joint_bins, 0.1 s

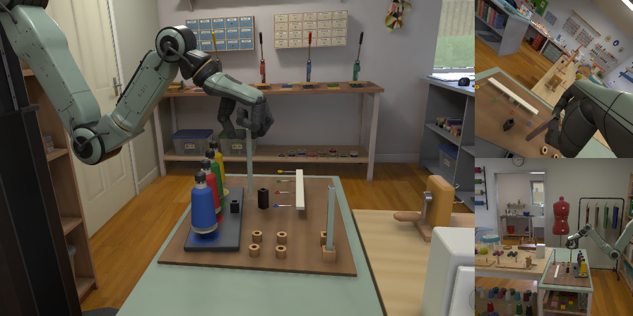R joints 2 18 120 7 -96 -7, 641 23 1075, 10 1 -99, 98 15 10, 0, tips 22 41 128, 25 67 131, 8 54 76, -14 52 68. Torso joints 722. Camera 846 -699 1282, -30 90 -31, 95 30 -4

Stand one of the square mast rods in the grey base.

127 124 130 128 129 128 1 128 128 128 128 128 128 128 128 128 128 128 128 128
